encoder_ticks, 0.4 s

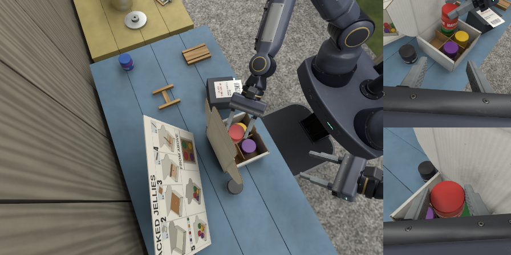R joints 24 42 40 110 59 -5 67, 564 -43 173, 58 58 -58, 70 -71 0, 55. L joints 30 9 19 125 57 35 63, 436 148 231, 47 -67 -57, -82 -58 0, 63. Torso joints 517. Base. Camera 786 106 861, -12 -31 -94, -92 40 -1
2322,2527,2502,3295,2714,1987,2812,55,2388,2149,2265,3474,2695,2442,2763,63,517,0,0,2048

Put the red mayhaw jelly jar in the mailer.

2240,2606,2495,3224,2718,1930,2815,45,2388,2148,2265,3475,2695,2443,2762,63,517,0,0,2048
